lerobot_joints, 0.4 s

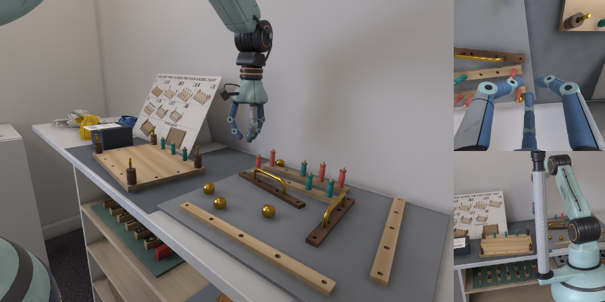R joints -8 37 78 -1 57 -46, 572 82 116, 0 1 -100, 58 81 0, 25, tips 0 -20 146, 18 10 146, -17 10 146. Torso joints 280. Base. Camera 33 -362 284, 69 66 -30, 70 -71 3
{"j1.pos": -7.9, "j2.pos": 37.5, "j3.pos": 78.0, "j4.pos": -0.8, "j5.pos": 57.1, "j6.pos": -46.1, "grip.pos": 17, "thumb_x.pos": 0.0, "thumb_y.pos": -20.4, "thumb_z.pos": 146.3, "index_x.pos": 18.0, "index_y.pos": 10.1, "index_z.pos": 146.4, "middle_x.pos": -17.2, "middle_y.pos": 9.8, "middle_z.pos": 146.1, "t1.pos": 280.0, "forward.pos": 0.0, "left.pos": 0.0, "turn_left.pos": 0.0}

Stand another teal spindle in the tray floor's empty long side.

{"j1.pos": 0.9, "j2.pos": 44.3, "j3.pos": 64.5, "j4.pos": 0.2, "j5.pos": 63.5, "j6.pos": -55.2, "grip.pos": 18, "thumb_x.pos": 0.0, "thumb_y.pos": -20.8, "thumb_z.pos": 146.3, "index_x.pos": 18.1, "index_y.pos": 10.1, "index_z.pos": 146.4, "middle_x.pos": -17.4, "middle_y.pos": 9.9, "middle_z.pos": 146.1, "t1.pos": 280.0, "forward.pos": -0.2, "left.pos": -0.2, "turn_left.pos": 0.0}
